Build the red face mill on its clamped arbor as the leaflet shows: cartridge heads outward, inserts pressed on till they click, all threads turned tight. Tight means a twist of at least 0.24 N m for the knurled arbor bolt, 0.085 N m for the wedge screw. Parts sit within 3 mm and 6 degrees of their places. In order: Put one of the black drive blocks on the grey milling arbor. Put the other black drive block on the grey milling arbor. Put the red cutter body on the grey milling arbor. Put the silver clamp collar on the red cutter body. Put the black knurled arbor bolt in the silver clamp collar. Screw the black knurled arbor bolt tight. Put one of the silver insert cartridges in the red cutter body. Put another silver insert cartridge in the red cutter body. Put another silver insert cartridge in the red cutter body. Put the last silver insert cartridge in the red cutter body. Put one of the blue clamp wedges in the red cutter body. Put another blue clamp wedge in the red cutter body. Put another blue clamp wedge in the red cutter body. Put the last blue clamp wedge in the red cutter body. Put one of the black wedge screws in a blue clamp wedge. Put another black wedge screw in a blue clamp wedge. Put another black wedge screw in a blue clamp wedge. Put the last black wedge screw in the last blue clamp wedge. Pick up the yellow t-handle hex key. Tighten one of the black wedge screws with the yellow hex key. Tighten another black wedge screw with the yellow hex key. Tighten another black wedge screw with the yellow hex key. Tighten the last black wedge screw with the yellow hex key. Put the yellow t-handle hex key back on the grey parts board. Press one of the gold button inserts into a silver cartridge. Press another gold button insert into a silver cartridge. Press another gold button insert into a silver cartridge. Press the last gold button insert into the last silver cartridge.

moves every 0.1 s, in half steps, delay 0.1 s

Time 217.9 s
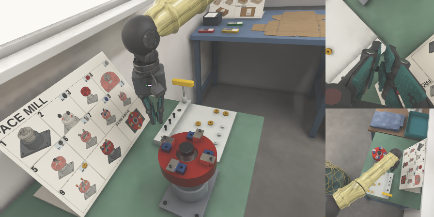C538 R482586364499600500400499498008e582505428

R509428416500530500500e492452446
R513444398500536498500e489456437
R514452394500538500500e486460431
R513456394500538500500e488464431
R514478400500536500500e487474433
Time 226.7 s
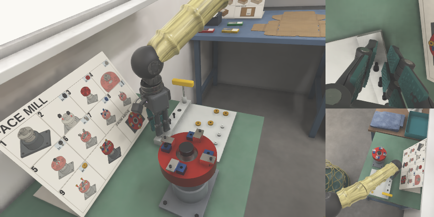C538 R481617377500600500445500583019e579511427

hold
R500498498
hold
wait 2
R500492500
R500484500
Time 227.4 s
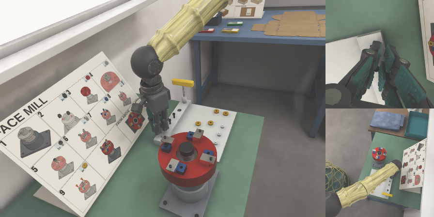C538 R481616377500600500445500583008e579510427

R502474500
R503468497500502500500e507486503
R507454486500512500500e510474498
R514442470500524500500e511458487
R525430449502540500500e513440475
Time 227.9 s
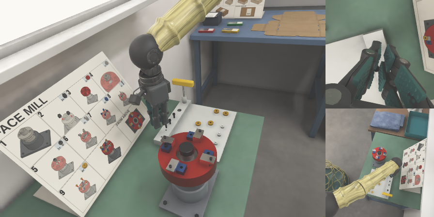C538 R483604373500600500456500590008e582503426

R534422433502554500500e517428465
R536418426500560500500e519424459
R536420424498562499500e520426454
R536420424498562499500e523426449
R538420425500562498500e525428447
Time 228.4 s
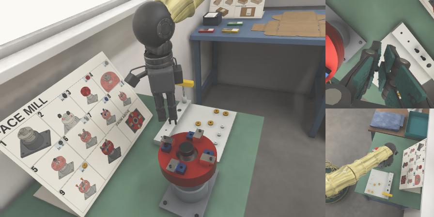C538 R492584354500600500507500600008e588483415

R538426425500560500500e526432445
R535438428500558500500e524438443
R523486456500538498500
R508530482
R500536498498504499500
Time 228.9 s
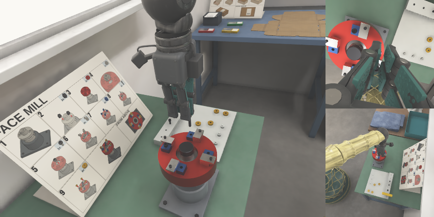C538 R500576340500600501545499589008e591471403

hold
hold
hold
hold
hold
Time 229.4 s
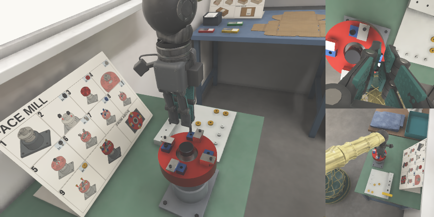C538 R500577340501600500546500589008e591472403

hold
hold
hold
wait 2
R502502500
R502506500
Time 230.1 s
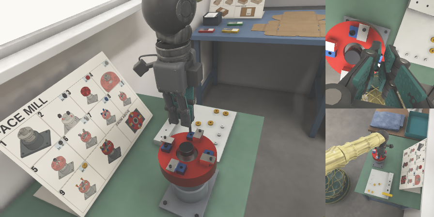C538 R500577340501600500546500589008e591472403

R500508500
R500510500
R500510500
R500510500
R500510500
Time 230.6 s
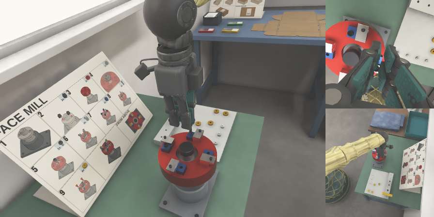C538 R500580340501600500546500589008e590473403

R502510500
R502510500
R500510500
R500510500
R500510500
